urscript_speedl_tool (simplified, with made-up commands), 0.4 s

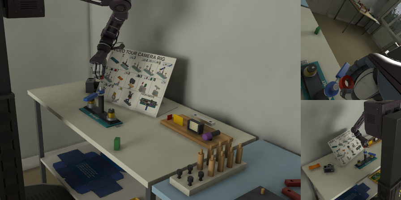R -218 434 1502, 0 100 0, -42 0 -91, 24, tips 12 20 104, 20 57 105, 5 56 105, -9 36 47, -18 35 43. Base. Camera 636, 1 34 94, 100 -3 0

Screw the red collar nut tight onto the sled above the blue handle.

speedl(in_tool([0.001, 0.000, 0.016, 0.01, 0.00, -0.07]), a=5)
rq_move(225)
set_thumb([0.000, 0.000, 0.000])
set_index([0.000, 0.000, 0.000])
set_middle([0.000, 0.000, 0.000])
set_ring([0.000, 0.000, 0.000])
set_little([0.000, 0.000, 0.000])
set_base([0.000, 0.000, 0.000])
